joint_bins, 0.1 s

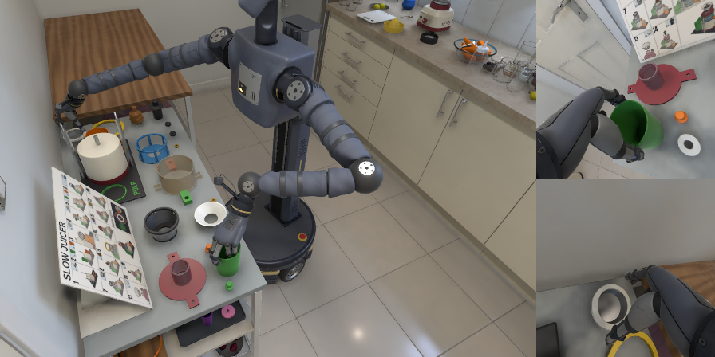R joints 55 49 -51 51 33 -65 62, 641 -585 809, 0 0 -100, 54 -84 0, 96, tips 15 -12 123, 24 105 124, 6 106 125, -10 40 66, -22 39 59. L joints 36 76 -55 123 36 -67 72, 473 363 843, 0 0 -100, -95 -31 0, 84, tips 15 4 124, 24 -95 125, 6 -96 125, -10 -40 66, -21 -39 60. Torso joints 658. Base. Camera 775 887 1718, -47 -54 -69, -78 63 4

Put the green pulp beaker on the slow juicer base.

128 128 128 128 128 128 128 255 128 128 128 128 128 128 128 128 128 128 128 128 128 128 128 128 128 128 128 128 128 128 222 128 128 128 128 128 128 128 130 128 128 128 128 128 128 128 128 128 128 128
